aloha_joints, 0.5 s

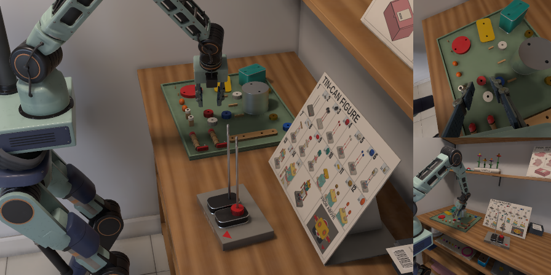R joints 24 38 26 110 17 36 -101, 505 92 77, 4 43 -90, 99 -11 -1, 45. Torso joints 345. Base. Camera 222 -1551 1012, 14 83 -54, 98 -18 -4
[0.423, 0.659, 0.452, 1.914, 0.302, 0.627, -1.761, 0.33, 0.345, 0.000, 0.000, 0.000]

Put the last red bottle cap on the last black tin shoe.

[0.438, 0.674, 0.488, 1.948, 0.333, 0.566, -1.784, 0.33, 0.345, 0.000, 0.000, 0.000]
